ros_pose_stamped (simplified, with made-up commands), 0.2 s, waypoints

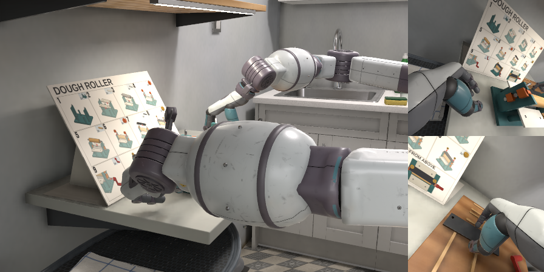R 799 -44 906, 0 -1 -100, 100 1 0, 25, tips 21 27 153, 22 90 155, 8 54 93. L 697 469 922, -6 -86 -51, -95 -10 28, 24, tips 22 -36 153, 30 -80 155, 6 -80 155. Base. Camera 235 1229 1249, 43 -87 -23, -90 -44 0
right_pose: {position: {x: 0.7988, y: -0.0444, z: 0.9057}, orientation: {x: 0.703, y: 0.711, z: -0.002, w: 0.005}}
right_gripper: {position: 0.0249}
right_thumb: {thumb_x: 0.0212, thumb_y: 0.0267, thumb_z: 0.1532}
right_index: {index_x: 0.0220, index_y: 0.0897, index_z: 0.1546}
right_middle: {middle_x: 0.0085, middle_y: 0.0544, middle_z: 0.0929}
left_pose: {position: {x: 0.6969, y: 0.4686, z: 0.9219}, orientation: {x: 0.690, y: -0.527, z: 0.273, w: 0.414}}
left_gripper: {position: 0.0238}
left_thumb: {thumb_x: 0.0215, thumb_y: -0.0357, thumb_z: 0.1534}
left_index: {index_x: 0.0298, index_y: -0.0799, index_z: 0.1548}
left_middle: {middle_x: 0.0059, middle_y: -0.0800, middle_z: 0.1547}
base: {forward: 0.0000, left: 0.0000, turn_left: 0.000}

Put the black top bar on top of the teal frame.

right_pose: {position: {x: 0.7982, y: -0.0441, z: 0.8992}, orientation: {x: 0.703, y: 0.711, z: -0.001, w: 0.005}}
right_gripper: {position: 0.0214}
right_thumb: {thumb_x: 0.0217, thumb_y: 0.0311, thumb_z: 0.1522}
right_index: {index_x: 0.0225, index_y: 0.0838, index_z: 0.1536}
right_middle: {middle_x: 0.0085, middle_y: 0.0544, middle_z: 0.0915}
left_pose: {position: {x: 0.6969, y: 0.4687, z: 0.9226}, orientation: {x: 0.690, y: -0.527, z: 0.274, w: 0.414}}
left_gripper: {position: 0.0239}
left_thumb: {thumb_x: 0.0217, thumb_y: -0.0357, thumb_z: 0.1535}
left_index: {index_x: 0.0298, index_y: -0.0802, index_z: 0.1549}
left_middle: {middle_x: 0.0059, middle_y: -0.0797, middle_z: 0.1544}
